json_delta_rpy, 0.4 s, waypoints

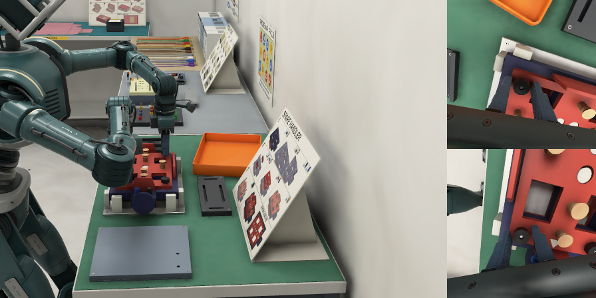R 308 -73 71, 0 0 -100, 90 44 0, 32. L 428 156 72, -1 0 -100, 8 -100 0, 32. Base. Camera 427 -1732 763, 9 94 -34, 100 -9 2

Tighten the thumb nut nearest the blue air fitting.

{"right": {"position": {"x": 0.0, "y": -4.2, "z": 24.4}, "rotation": {"roll": 0.0, "pitch": 0.0, "yaw": 0.1}}, "left": {"position": {"x": -1.9, "y": 3.9, "z": 22.2}}, "base": {"forward": -0.1, "left": -0.1, "turn_left": 0.0}}
